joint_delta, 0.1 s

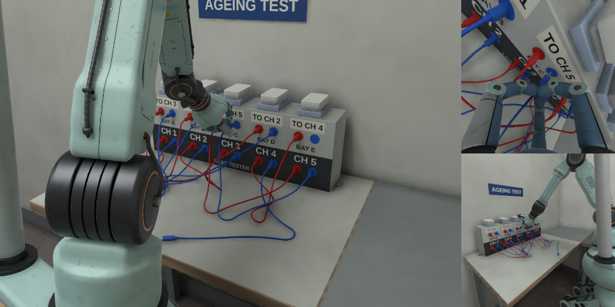R joints -32 17 122 71 -26 11, 491 220 151, 69 3 -72, 38 -86 33, 0, tips 0 -9 132, 6 3 130, -7 7 133. Torso joints 218. Base. Camera -275 -399 546, 71 56 -43, 61 -79 -3

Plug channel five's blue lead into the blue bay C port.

R508509496480504515499t500509494i492496494m511491490 B500500500
